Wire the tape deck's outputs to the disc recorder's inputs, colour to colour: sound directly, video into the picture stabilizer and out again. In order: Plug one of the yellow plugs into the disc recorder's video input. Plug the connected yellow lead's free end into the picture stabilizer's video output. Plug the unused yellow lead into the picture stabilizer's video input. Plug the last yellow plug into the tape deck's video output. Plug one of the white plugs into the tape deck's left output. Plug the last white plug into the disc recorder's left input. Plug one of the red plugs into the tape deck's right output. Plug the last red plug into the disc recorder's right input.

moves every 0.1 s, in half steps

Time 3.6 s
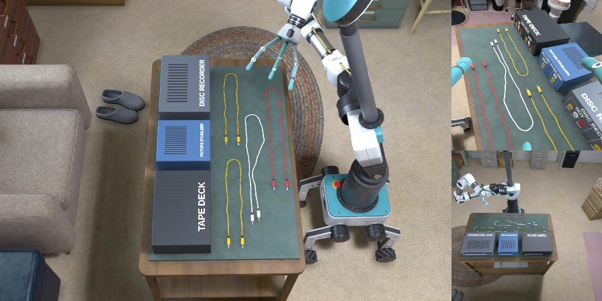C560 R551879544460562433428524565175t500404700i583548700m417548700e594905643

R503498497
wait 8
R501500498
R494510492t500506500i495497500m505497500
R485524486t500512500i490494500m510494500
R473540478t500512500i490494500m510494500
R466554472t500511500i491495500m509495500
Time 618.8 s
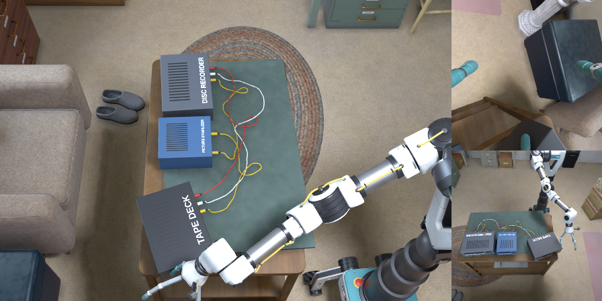C560 R463923355444581481434471569155t500413699i575543700m430538701e587856407

R500498523m493508497
R499500525m491510496
R499500525m488512495
R499500527m486514494
R498500531m484516494
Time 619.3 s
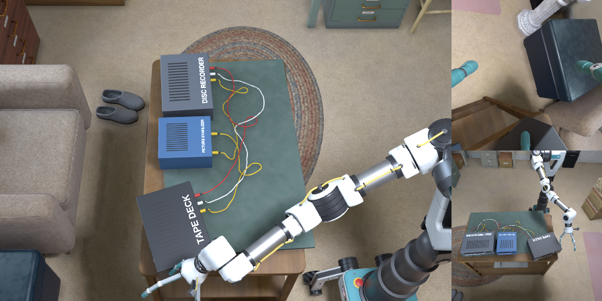C560 R463922357444581481434471569152t500413699i575543700m434536702e587857409

R497500532m482517493
R499500535m480519492
R498500537m478521491
R498500539m476522490
R497502541m473523489
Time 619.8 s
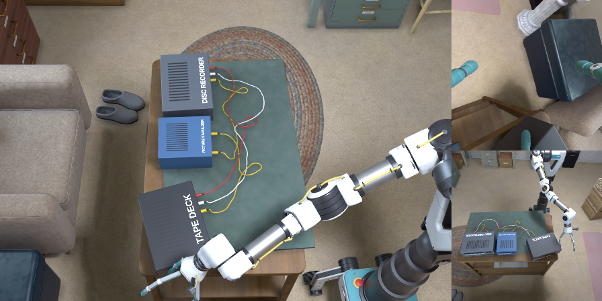C560 R462922358444580480434471569151t500413699i575543700m436535703e587858411

R497502543m471525487
R498502545m469527486
R498502547m466528485
R505496505500500500500m464529483
Rm462530482
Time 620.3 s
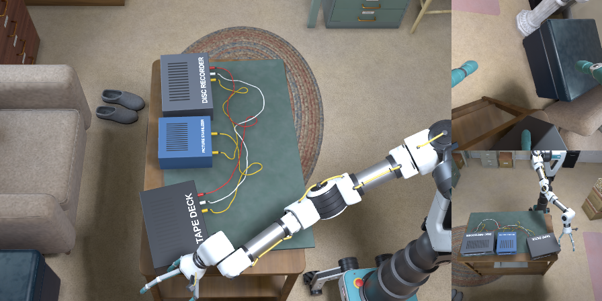C560 R462922359444580480434471569152t500413699i575543700m435537703e587859412

Rm462530481
Rm467524482
hold
Rm472520484
Rm473518485
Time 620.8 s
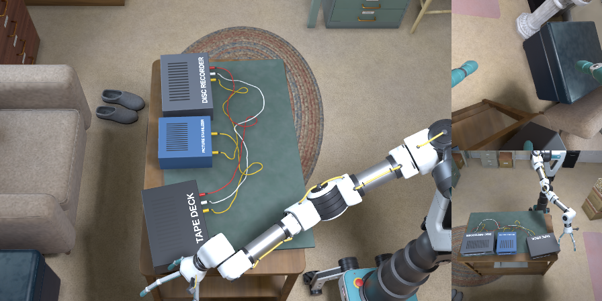C560 R462921357444580479434472570163t500413699i575543700m422548698e587858411

Rm475517486
Rm476516487
Rm477515488
Rm478514489
Rm479512490
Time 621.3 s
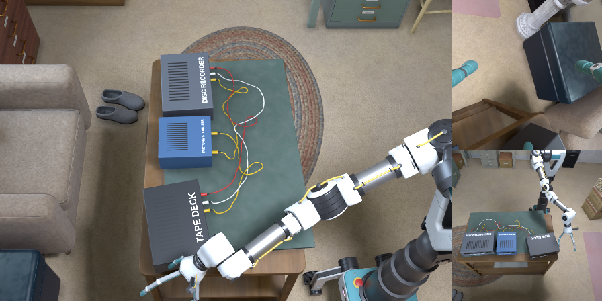C560 R462921357444580479434472569164t500413699i575543700m421549697e587858411

Rm480511491
Rm481510491
Rm483510492
Rm484509493
Rm485508493
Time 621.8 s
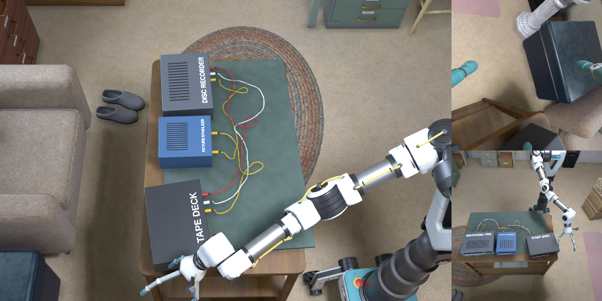C560 R462921358444580479434471569165t500413699i575543700m419548697e587858411

Rm486507494
Rm487507495
Rm489506495
Rm490505495
Rm490505496
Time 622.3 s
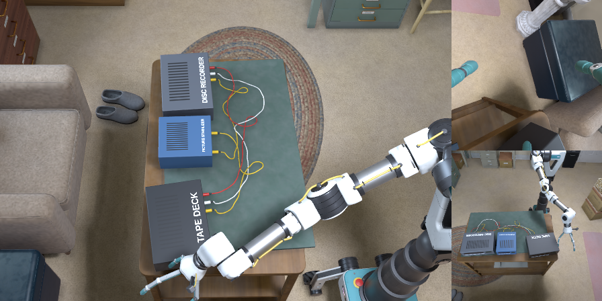C560 R462921359444580480434471569164t500413699i575543700m421546698e587858411

Rm491505496
Rm491504497
Rm492504497
Rm493503497
Rm494503497
R504502507500502500500m494502497
R500502508502506501500m494502498
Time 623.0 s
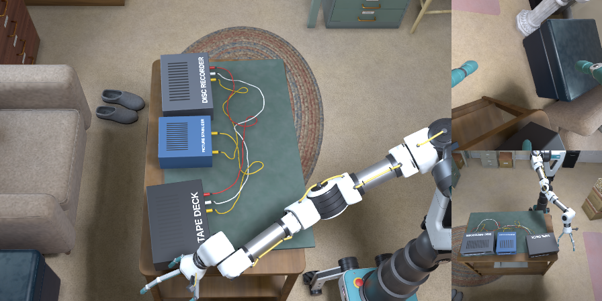C560 R462921359444580480434471569162t500413699i575543700m422545699e587858411

R498502508504510501500m494502498
R496500507506514502500m495502498
R496500505506514500500e501446451
R499500504506512500500m496503498e499442450
R497494512506512502500
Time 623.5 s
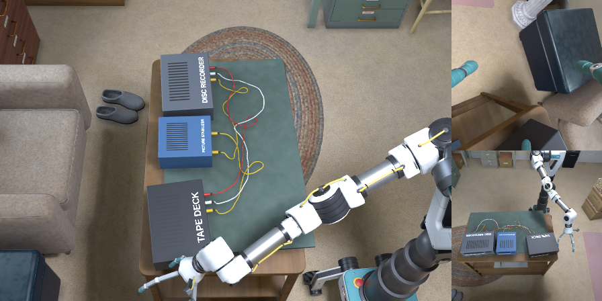C560 R460923360443581487439468573162t500413699i575543700m422544698e587851404

R496490514m498502499
R499490512504508501500e500480494
R504492509m498505499e498488501
Re498494508
hold
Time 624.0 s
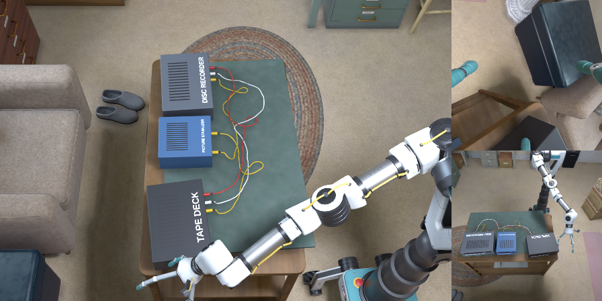C560 R459922361441581492443467575160t500413699i575543700m424541699e586847400

Rm497506499
Rm497506499
hold
Rm496506499
hold
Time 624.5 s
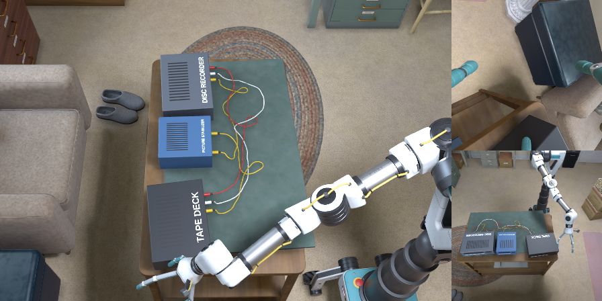C560 R459922361442581492444467576159t500413699i575543700m425542700e586846401

Rm496506498
hold
hold
hold
hold
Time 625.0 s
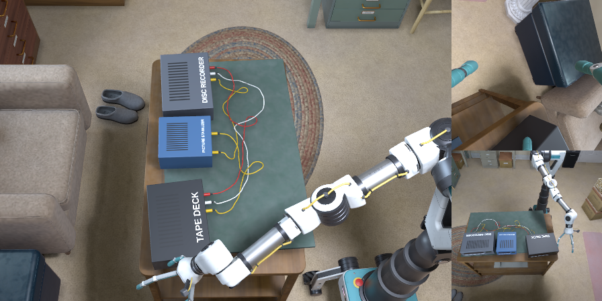C560 R459922361442581492443467576160t500413699i575543700m426544700e586846401

hold
Rm495505498
hold
hold
Rm494504497
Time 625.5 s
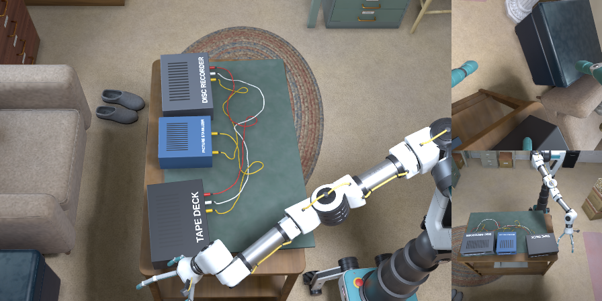C560 R459922362442581492443467575160t500413699i575543700m426544700e586846401

hold
hold
hold
Rm495504498
hold
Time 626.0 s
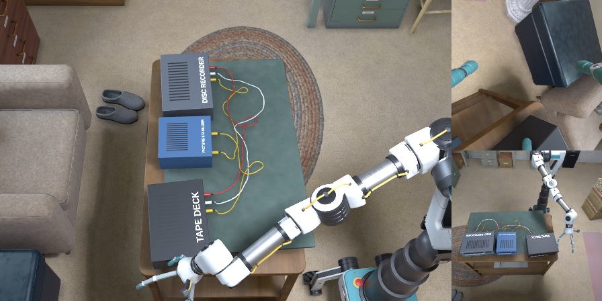C560 R459922362442581492443467575160t500413699i575543700m425544699e586846401

hold
Rm495504499
hold
hold
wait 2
R515506498500498500500e501520519
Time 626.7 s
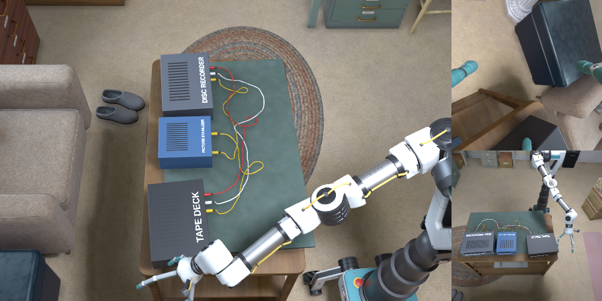C560 R459922362442581492443466575160t500413699i575543700m425544699e586846401

R514504502500498506500e500552546
R511496513499500510500m496502499e501572565
R504486522498500514500m501499500
R501484525498502514500m502498500
R504486522500500515500
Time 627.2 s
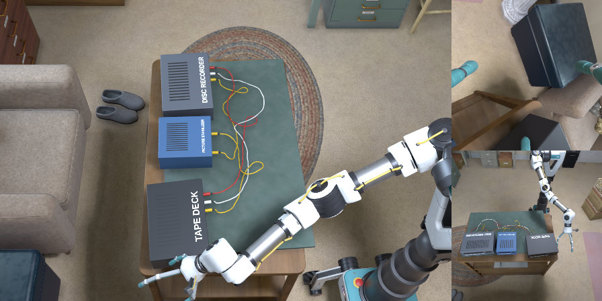C560 R460922363437577491445464575158t500413699i575543700m426540700e586858413

R505490518501500513500m498505499
R506490516501500513500m496507498
R506492516501500511500m493509498
R505490518m491511497
R503492519m490513496
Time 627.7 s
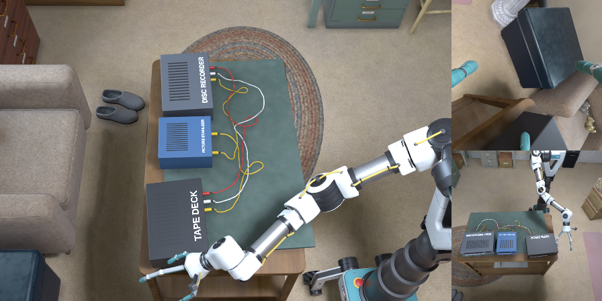C560 R460920366431572491449460576154t500413699i575543700m432536702e588866421

R501492521m488514495
R501492521m486516494
R500492523m484518493
R501494525m481520493
R501496525m479521492
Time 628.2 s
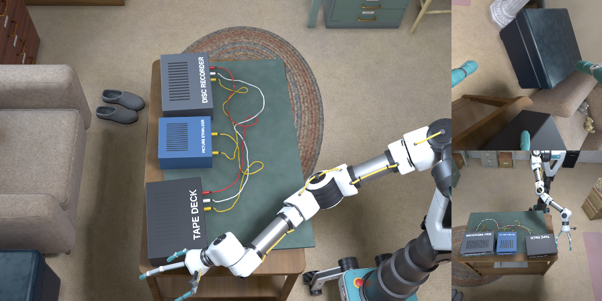C560 R460918368431571490449460576152t500413699i575543700m434535702e588867424

R501498527m477523491
R501498527m476524490
R500498529m474526489
R500498529m473527488
R500498531m472528487
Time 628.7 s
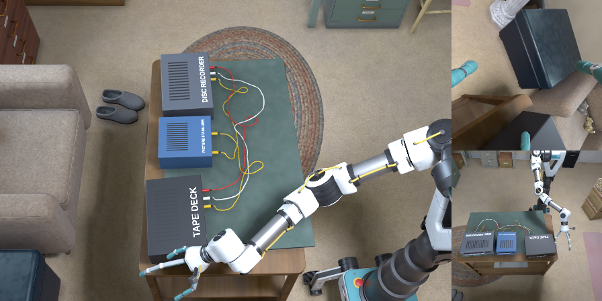C560 R459918370431571490448461576153t500413699i575543700m433536702e588868426

R500498531m471529486
R499498533m470529485
R499498533m469530484
R502498532506500500500m468531484
Rm468531483
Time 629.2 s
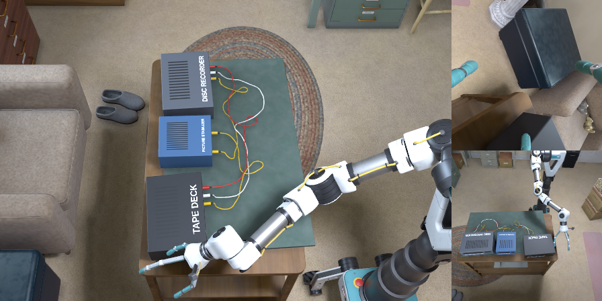C560 R459918372430571489448461576156t500413699i575543700m430539701e588868428

R501500525m468531483
Rm468530482
Rm468529482
hold
hold
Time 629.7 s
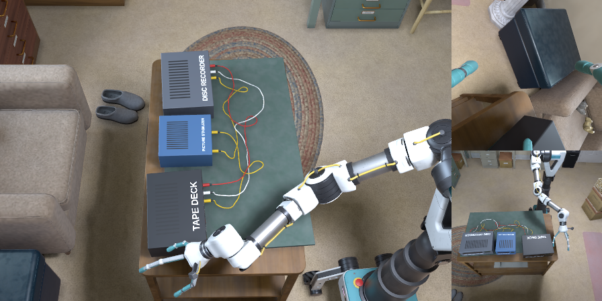C560 R459918373430571489448461576161t500413699i575543700m425545699e588868429

hold
Rm474522485
Rm476520486
Rm478518487
Rm480516489
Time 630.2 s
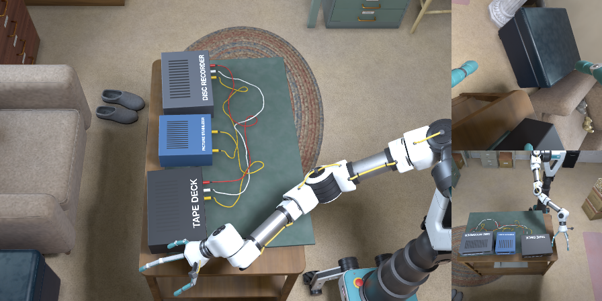C560 R459918373430571490448460576167t500413699i575543700m418551696e588868429

Rm482515490
Rm484513492
Rm487511493
Rm489510494
Rm490508495
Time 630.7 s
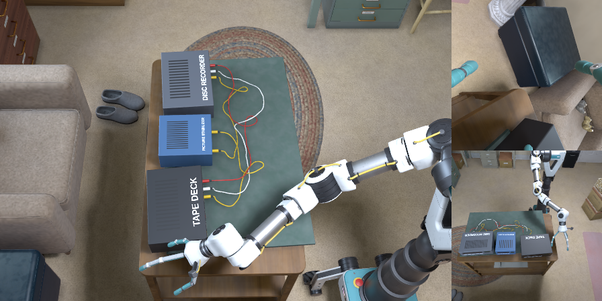C560 R459918374430571490448460576168t500413699i575543700m417551696e588868429

Rm492507496
Rm493505496
Rm494504497
Rm496503498
Rm497502498
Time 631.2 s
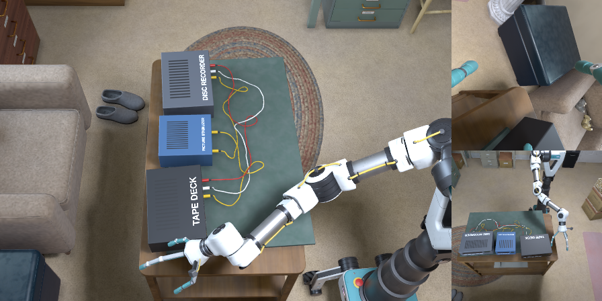C560 R459918375430571491448459576166t500413699i575543700m418550697e588868429

Rm498501499
Rm499500500
Rm499500500
Rm501499501
Rm502498501
Rm504496501
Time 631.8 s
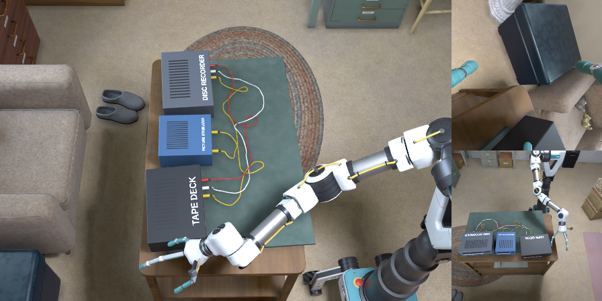C560 R459918376431572491448459575164t500413699i575543700m420548698e588868429

Rm505496502
R503500497
R503502497
R504506495m501499500
R504506495
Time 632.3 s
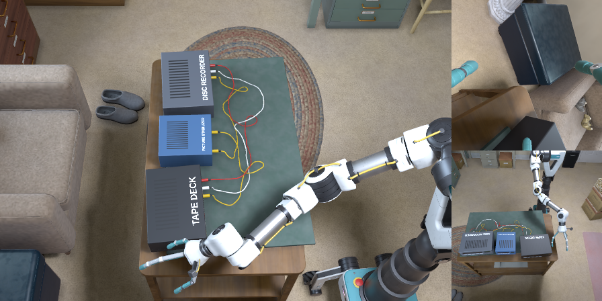C560 R459919375431572491448459575160t500413699i575543700m425544700e588868429

R504508495
R504508495
R504508495
R504506493
R503504490
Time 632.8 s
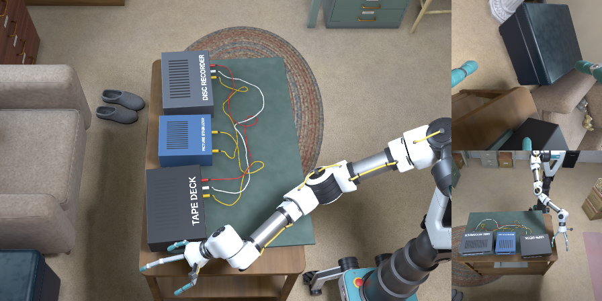C560 R459921374431572491448459575160t500413699i575543700m425543699e588868427

R503502488
R502500484
R503498480
R504494476
R505492472
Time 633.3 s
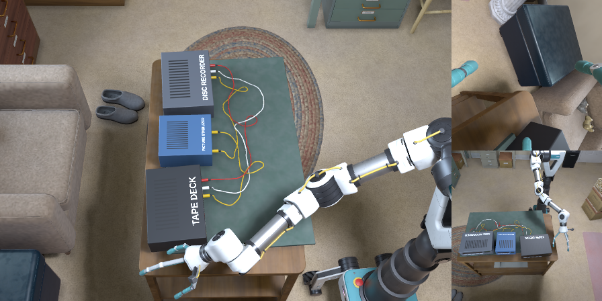C560 R459921371431572491448459575160t500413699i575543700m425543699e588867424

R503492480
R503494488
R504496495
hold
hold
hold
